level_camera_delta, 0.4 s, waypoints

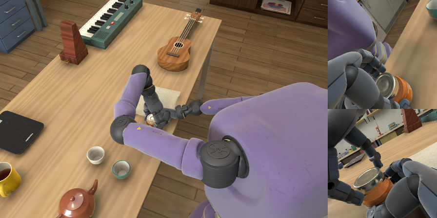R -18 937 697, -64 36 -68, -73 -1 68, 52, tips 17 6 106, 26 74 106, 7 74 106. L -22 892 693, -2 100 0, -64 -1 77, 59, tips 17 -3 105, 26 -77 106, 7 -77 106. Camera 962, 2 77 64, 100 -3 0

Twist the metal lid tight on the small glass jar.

R500501501500500500485t499534493i500476494m500487498 L500501501501418499499t500499500m500500500
